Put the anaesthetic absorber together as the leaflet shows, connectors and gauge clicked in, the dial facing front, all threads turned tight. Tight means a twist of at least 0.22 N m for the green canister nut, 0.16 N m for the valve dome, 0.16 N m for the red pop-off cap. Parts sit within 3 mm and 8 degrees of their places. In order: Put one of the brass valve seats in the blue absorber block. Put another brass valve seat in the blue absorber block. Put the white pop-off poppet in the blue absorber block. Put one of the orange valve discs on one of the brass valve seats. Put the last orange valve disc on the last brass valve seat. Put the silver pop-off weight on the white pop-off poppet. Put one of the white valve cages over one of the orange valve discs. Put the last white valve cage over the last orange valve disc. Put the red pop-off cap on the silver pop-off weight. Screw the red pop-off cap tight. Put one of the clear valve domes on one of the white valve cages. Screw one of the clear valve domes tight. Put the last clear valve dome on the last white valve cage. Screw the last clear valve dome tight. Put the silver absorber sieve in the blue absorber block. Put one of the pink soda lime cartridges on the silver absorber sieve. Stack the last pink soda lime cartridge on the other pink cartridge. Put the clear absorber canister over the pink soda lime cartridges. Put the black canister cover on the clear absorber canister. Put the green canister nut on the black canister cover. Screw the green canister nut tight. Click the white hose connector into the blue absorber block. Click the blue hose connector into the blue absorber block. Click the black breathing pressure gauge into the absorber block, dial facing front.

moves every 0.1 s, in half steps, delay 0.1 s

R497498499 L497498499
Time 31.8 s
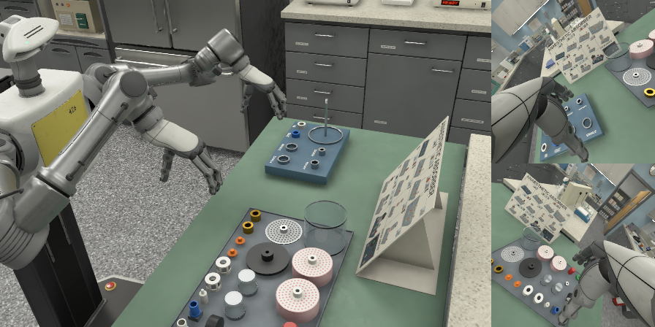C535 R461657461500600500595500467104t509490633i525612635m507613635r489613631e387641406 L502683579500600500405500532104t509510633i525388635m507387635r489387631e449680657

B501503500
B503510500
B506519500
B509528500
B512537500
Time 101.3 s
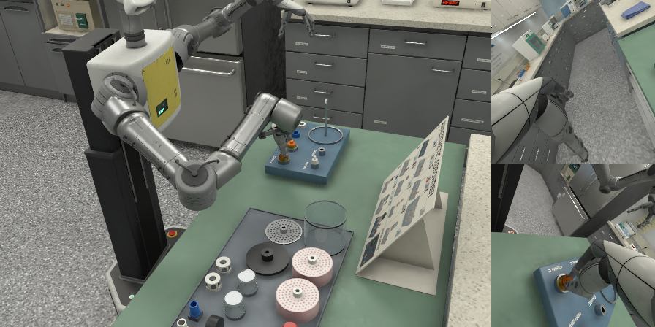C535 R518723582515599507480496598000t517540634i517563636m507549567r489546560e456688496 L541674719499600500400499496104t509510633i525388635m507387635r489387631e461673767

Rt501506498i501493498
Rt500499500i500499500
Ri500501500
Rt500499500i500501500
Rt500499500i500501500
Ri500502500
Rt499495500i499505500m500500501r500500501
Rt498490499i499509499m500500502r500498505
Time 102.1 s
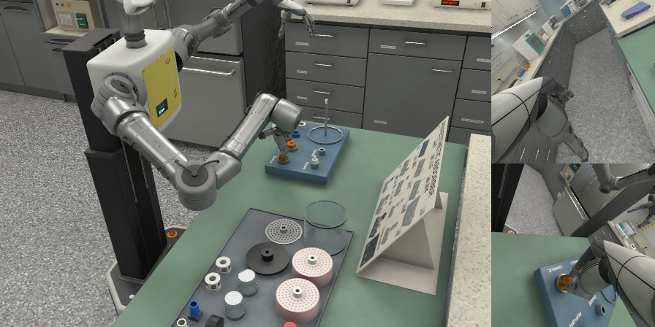C535 R518723582515599507480496598004t516538634i517566636m507549568r489547560e456688496 L541674719499600500400499496104t509510633i525388635m507387635r489387631e461673767

Rt498488499i499507499m500499508r500497507
Ri500503500m500499505r500497507
Rt500498500m500499508r500499506
Rt500502501i500499500m499500506r500500504
hold
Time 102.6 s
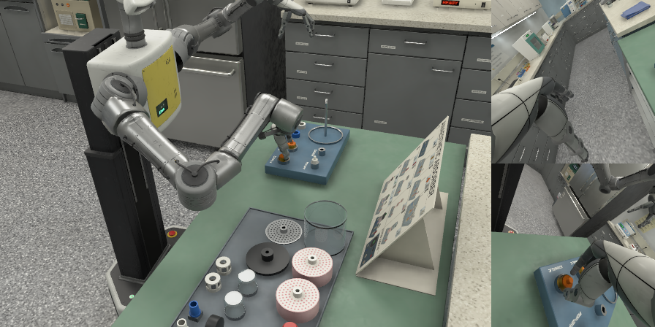C535 R518723582515599507480496598017t515527634i517573636m507547577r489543570e456688496 L541674719499600500400499496104t509510633i525388635m507387635r489387631e461673767

R497498499500498500500r500500501
Rm500500502r500500501
Rm500500501
R497488497502502499500
R497468497
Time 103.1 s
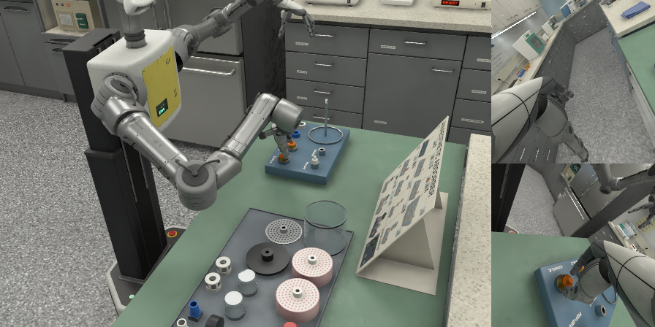C535 R518722582515599508479495598015t515529635i516573635m507547580r489543571e456688496 L541674719499600500400499496104t509510633i525388635m507387635r489387631e461673767

R494454481
R489448455e484460472
R486458426500508500500
R481478404498518501500
R479496394498522501500
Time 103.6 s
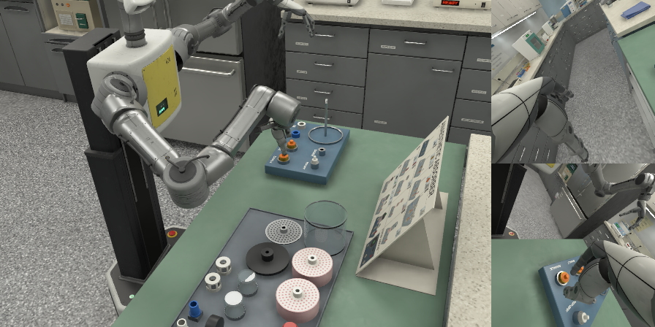C535 R515712567516599506486496599015t515529635i516573635m507547580r489543571e447680486 L541674719499600499400499496104t509510633i525388635m507387635r489387631e460673767

R480500391498524501500
R480500391498524501500
R480498393498524501500
R480498393498524501500
R480500391498526501500
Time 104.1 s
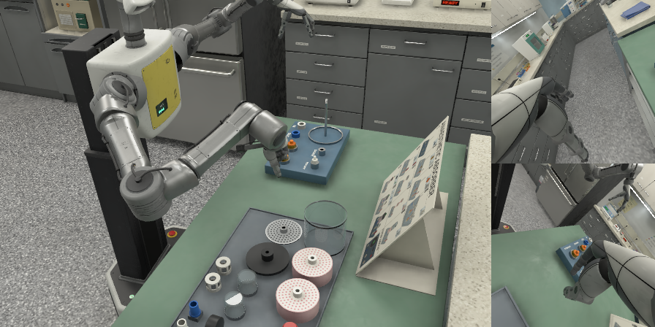C535 R510712537516599502509497599015t515529635i516573635m507547580r489543571e425676474 L541674719499600499400499496104t509510633i525388635m507387635r489387631e460673767

R480500391500526500500
R480498391498524501500e437470479
R480500391498524501500
R480500393498524501500
R480498393498524501500
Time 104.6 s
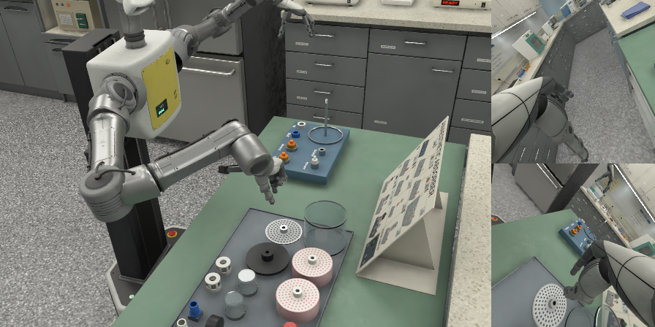C535 R505712507516599498533497594015t515529635i516573635m507547580r489543571e406669469 L541674719499600500400499496104t509510633i525388635m507387635r489387631e461673767

R480498393498524501500
R480500391498526501500
R480498393498526501500e466480497
R480498393498524501500e473480498
R480500393498524501500e482484499
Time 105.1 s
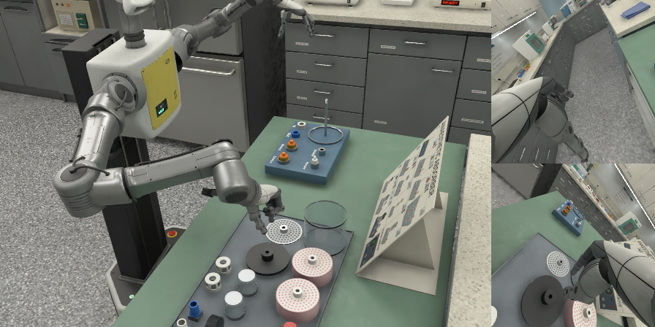C535 R500712477514599494554497584015t515529635i516573635m507547580r489543571e395664467 L541674719500600500400500496104t509510633i525388635m507387635r489387631e460673767

R480500393496526502500
R480498393496526502500
R480498393498524501500
R480498393498524501500
R481498395498524501500
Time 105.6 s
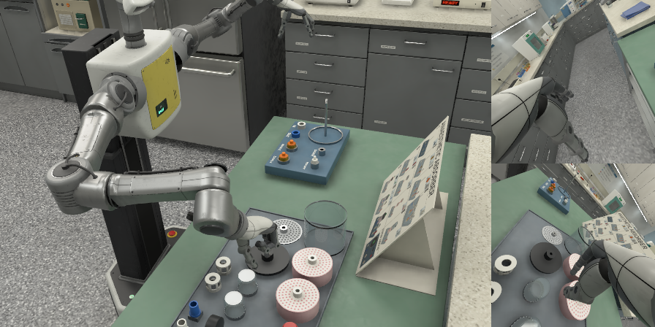C535 R494712447511599490572498569015t515529635i516573635m507547580r489543571e393662467 L541674719500600500400500496104t509510633i525388635m507387635r489387631e460673767

R481498395498526501500
R484506400496522502500e529502501
R485518409496518502500
R489534433498512501500
R494550466
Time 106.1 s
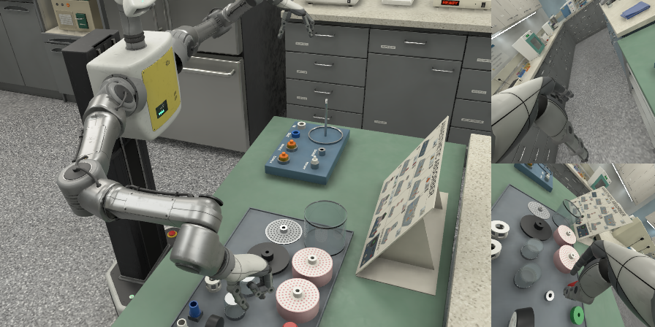C535 R490716421509599489584499555015t515529635i516573635m507547580r489543571e401665468 L541674719500600500400500496104t509510633i525388635m507387635r489387631e461673767

R497554488
R497546499
R499528503
hold
hold
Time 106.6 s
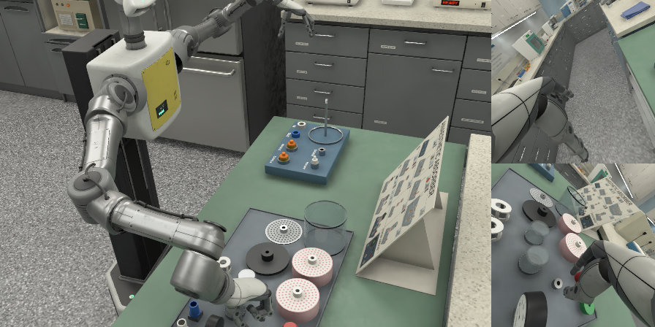C535 R489727420508599488584500554015t515529635i516573635m507547580r489543571e403670468 L541674718500600500400500496104t509510633i525388635m507387635r489387631e461673767

hold
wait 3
R499498503
R498498505
hold
hold
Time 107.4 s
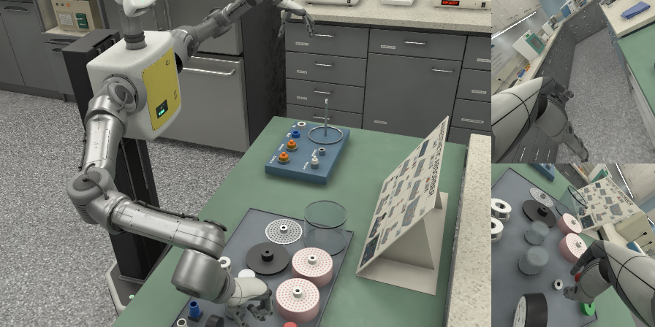C535 R489727420508599488584500554015t515529635i516573635m507547580r489543571e402670468 L541674719499600500400499496104t509510633i525388635m507387635r489387631e461673767

hold
R496514502
R493532503
R493538505
R494532502
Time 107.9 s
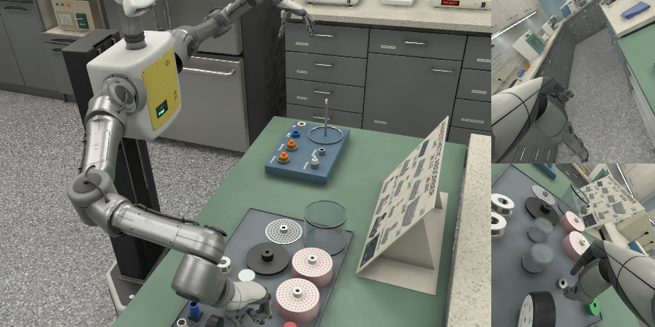C535 R489733420508599488584500554015t515529635i516573635m507547580r489543571e402673468 L541674719499600500400499496104t509510633i525388635m507387635r489387631e461673767

R496524502
R497518503
R497510503
hold
hold
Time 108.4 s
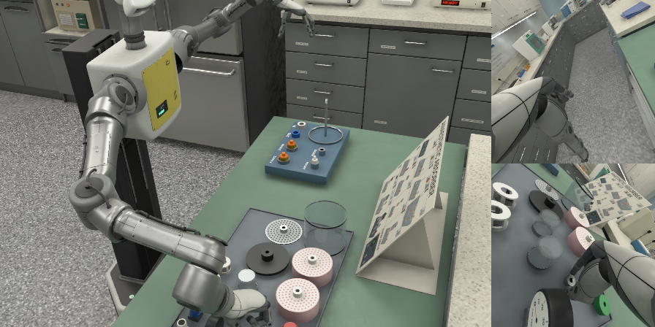C535 R488737421508599488584500555015t515529635i516573635m507547580r489543571e402675469 L541674719500600500400500496104t509510633i525388635m507387635r489387631e461673767

Rt501504500i500497500
Rt501506500i500495500
hold
Rt501506500i500495500
Rt501506500i500497500
Rt500505499i500497499
Rt501509497i501493498m500500498r500500498
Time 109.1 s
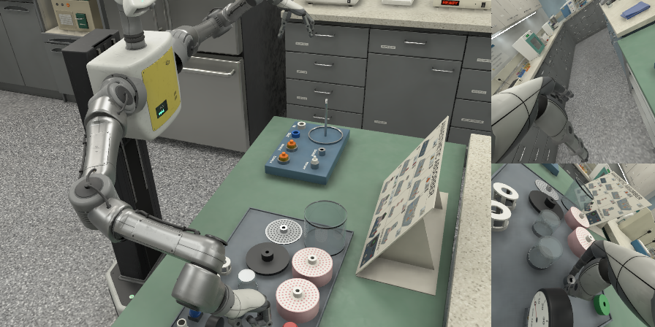C535 R488737421508599488584500554008t516534635i517568636m507547580r489543571e402675469 L541674719500600500400499496104t509510633i525388635m507387635r489387631e461673767

Rt501512495i502489496m500500496r500500497
R499484503t501512496i502489497r500500497
R500454504t501512496i502488496m500500497r500500497
R502426514t501512497m500500497r500500497
R506410530t501512497m500500497r500500497
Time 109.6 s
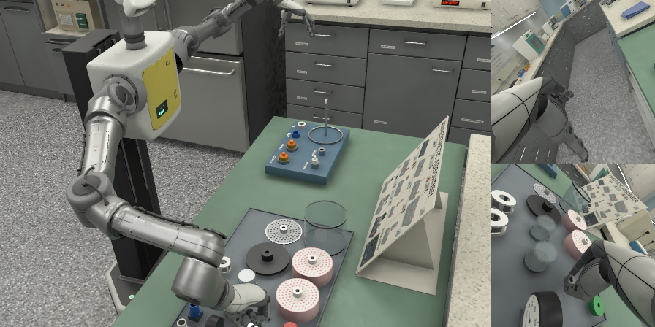C535 R489728422508599487584500554007t516535634i517567635m507547575r489544567e400671468 L541674718499600500400499496104t509510633i525388635m507387635r489387631e461673767

R515412550t501512497m500500497r500500497e479454496
R523424569500500500500t501512497i501489497m500500497r500501497e477454497
R526444582t501513497m500500497r500501497
R530462591t501513497m500500497r500501497
R533472597t501512497i502488497m500500497r500501498
